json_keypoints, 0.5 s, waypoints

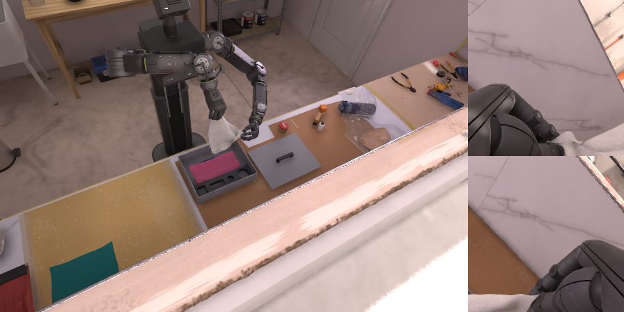R 563 -29 452, 0 -4 -100, 100 4 0, 0, tips 13 37 105, 20 43 106, 4 41 106, -11 38 102, -23 40 92. L 546 117 236, 8 -99 9, -100 -8 1, 0, tips 12 -32 105, 19 -42 106, 3 -41 106, -11 -38 102, -23 -40 92. Base. Camera 1190 -386 1248, -46 33 -83, 50 86 7
{"right": {"points": [562.5, -24.5, 572.1, 552.6, -29.3, 452.2, 572.5, -28.6, 452.2], "thumb": [12.6, 36.7, 105.4], "index": [19.6, 43.2, 105.9], "middle": [3.6, 40.8, 106.1], "ring": [-10.5, 37.9, 101.8], "little": [-23.3, 40.0, 91.6]}, "left": {"points": [537.2, 236.3, 224.5, 536.5, 116.4, 235.6, 556.4, 117.9, 235.4], "thumb": [11.8, -32.4, 105.2], "index": [18.9, -42.4, 105.6], "middle": [2.8, -41.5, 105.6], "ring": [-10.9, -38.1, 102.5], "little": [-22.7, -40.1, 92.1]}, "base": [0.0, 0.0, 0.000]}

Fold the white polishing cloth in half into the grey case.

{"right": {"points": [556.8, -22.3, 573.1, 548.6, -26.8, 453.1, 568.6, -27.2, 453.4], "thumb": [13.9, 50.9, 100.0], "index": [17.4, 34.5, 102.4], "middle": [3.7, 36.1, 103.4], "ring": [-10.5, 37.8, 101.8], "little": [-23.6, 40.3, 92.0]}, "left": {"points": [558.0, 229.2, 219.7, 557.3, 109.3, 230.7, 577.3, 110.8, 230.6], "thumb": [13.8, -46.6, 100.3], "index": [17.3, -34.5, 102.8], "middle": [3.4, -37.7, 103.7], "ring": [-10.9, -38.5, 102.1], "little": [-22.7, -40.5, 92.1]}, "base": [0.0, 0.2, 0.001]}
